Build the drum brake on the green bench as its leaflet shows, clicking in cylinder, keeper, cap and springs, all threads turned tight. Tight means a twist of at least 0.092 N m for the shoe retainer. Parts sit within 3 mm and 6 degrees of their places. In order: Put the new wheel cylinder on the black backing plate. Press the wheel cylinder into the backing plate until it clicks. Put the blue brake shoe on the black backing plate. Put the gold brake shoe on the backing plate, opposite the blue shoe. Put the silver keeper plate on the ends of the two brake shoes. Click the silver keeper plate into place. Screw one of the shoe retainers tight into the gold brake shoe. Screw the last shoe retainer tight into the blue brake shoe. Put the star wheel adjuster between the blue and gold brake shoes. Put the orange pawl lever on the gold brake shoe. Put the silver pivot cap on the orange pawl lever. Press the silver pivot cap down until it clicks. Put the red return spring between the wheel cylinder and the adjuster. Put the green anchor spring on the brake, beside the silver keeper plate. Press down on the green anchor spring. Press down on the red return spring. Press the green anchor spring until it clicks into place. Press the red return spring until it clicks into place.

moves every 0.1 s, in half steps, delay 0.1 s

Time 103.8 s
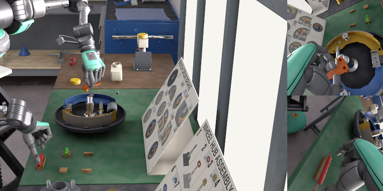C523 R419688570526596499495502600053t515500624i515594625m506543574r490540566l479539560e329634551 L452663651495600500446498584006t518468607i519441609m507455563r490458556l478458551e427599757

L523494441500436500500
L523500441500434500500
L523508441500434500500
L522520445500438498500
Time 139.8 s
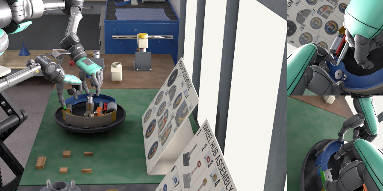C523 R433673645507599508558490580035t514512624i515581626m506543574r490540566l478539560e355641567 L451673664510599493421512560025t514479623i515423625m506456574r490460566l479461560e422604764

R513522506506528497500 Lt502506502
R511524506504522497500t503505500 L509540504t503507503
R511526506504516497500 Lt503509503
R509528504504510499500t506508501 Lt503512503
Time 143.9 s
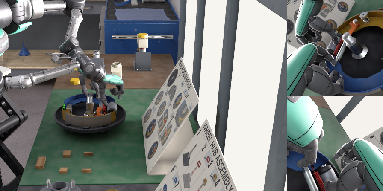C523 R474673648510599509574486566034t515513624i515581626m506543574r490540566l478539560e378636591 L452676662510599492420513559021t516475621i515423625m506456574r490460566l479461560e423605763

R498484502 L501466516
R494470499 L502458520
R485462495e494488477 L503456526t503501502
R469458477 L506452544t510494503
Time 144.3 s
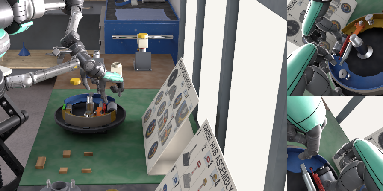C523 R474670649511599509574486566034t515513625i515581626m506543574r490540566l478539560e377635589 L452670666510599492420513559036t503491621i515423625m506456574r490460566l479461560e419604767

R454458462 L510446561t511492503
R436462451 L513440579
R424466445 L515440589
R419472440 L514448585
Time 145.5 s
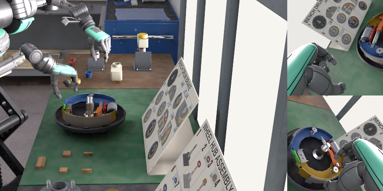C523 R435654619512599509574485565034t515513625i515581626m506543574r490540566l478539560e343635556 L457648695511599492420513559029t515483625i515423625m506456574r490460566l479461560e388605786

hold
R500500500
hold
L498502498500502500500
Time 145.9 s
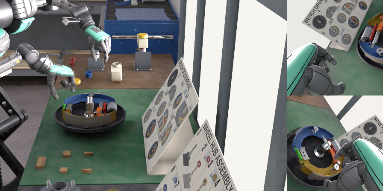C523 R433654618512599509574485565034t515513625i515581626m506543574r490540566l478539560e341634555 L458648695510599492420513559029t515483625i515423625m506456574r490460566l479461560e388605786

L490506488502508498500
L479512477503518495500
L472516469505534493500
L467520464506546491500
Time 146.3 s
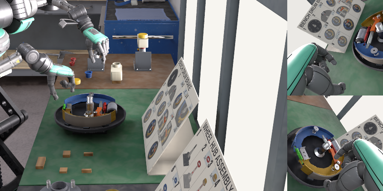C523 R433654617512599509574485565034t515513625i515581626m506543574r490540566l478539560e341634555 L455650692512599493427514567029t515483625i515423625m506456574r490460566l479461560e389605786

L462524458508554486500
L457526457507558484500
L457526455505560483500
L457526457503560483500
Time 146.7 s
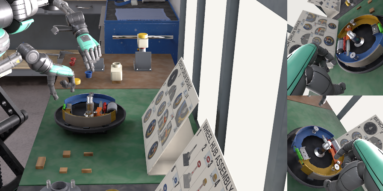C523 R433654617512599509574485565034t515513625i515581626m506543574r490540566l478539560e341634555 L446655683519598492461515591029t515483625i515423625m506456574r490460566l479461560e391604785

L457528457501560484500
L460528459499560482500
L460528459497560482500
L460530461495560483500
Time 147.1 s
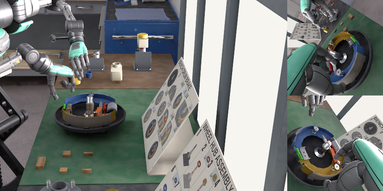C523 R433654618512599509574485565034t515513625i515581626m506543574r490540566l478539560e341634555 L438661674526595482505517598029t515483625i515423625m506456574r490460566l479461560e397603783

L460532461493560483500
L464532462493558483500
L469530465491552487500
L472528473492542491500
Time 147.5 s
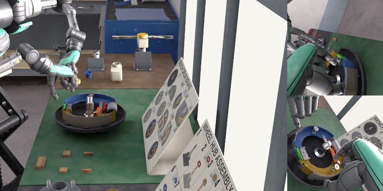C523 R433654618512599509574485565034t515513625i515581626m506543574r490540566l478539560e341634555 L430667665526590466548519586029t515483625i515423625m506456574r490460566l479461560e405604778

L478528480495526493500
L485524485497512496500
L492514491
hold
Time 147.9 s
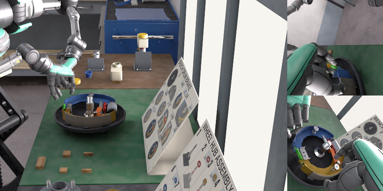C523 R433654618512599509574485565034t515513625i515581626m506543574r490540566l478539560e341634555 L425673660523588459562520576029t515483625i515423625m506456574r490460566l479461560e412605773

hold
L500500500
L500510500e506496497
L502520500e511496492
L504530497
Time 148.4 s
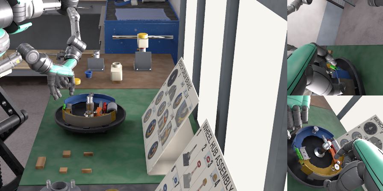C523 R433654618512599509574485565034t515513625i515581626m506543574r490540566l478539560e341634555 L425674660523588459562520576029t515483625i515423625m506456574r490460566l479461560e413605773

L501536496502500500500
L503526495
L504514497
L504504497
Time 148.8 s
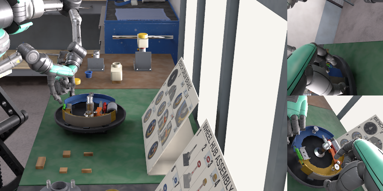C523 R433654617512599509574485565034t515513625i515581626m506543574r490540566l478539560e341634555 L426680660523589460562519576029t515483625i515423625m506456574r490460566l479461560e416606770

L505502495
L505500495
L503500495
L501498496
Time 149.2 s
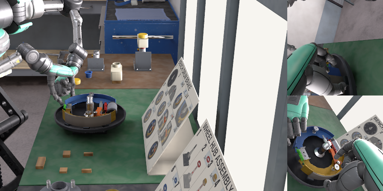C523 R433654618512599509574485565034t515513625i515581626m506543574r490540566l478539560e341634555 L427681659523589460561519577028t516483625i515423625m506456574r490460566l479461560e417606769

L504498497
Lt497500500
L500500500t496500499
L494498503
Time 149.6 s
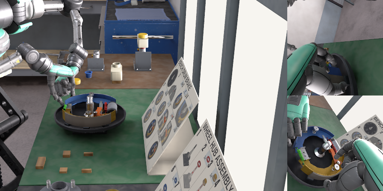C523 R433654618512599509574485565034t515513625i515581626m506543574r490540566l478539560e341634555 L427681659523589460561519577028t518483625i515423625m506456574r490460566l479461560e417606769

L489492508t495500499
L490482510
L492474510t500500501
L493466507t502500501
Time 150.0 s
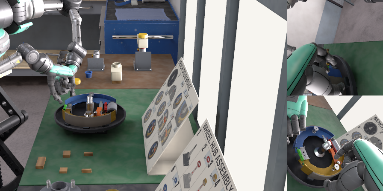C523 R433654617512599509574485565034t515513625i515581626m506543574r490540566l478539560e341634555 L426679660523589460561519577028t513483624i515423625m506456574r490460566l479461560e415606771

L499462504500498500500
L502466500500492502500
L508474499503482504500
L514480499507468507500
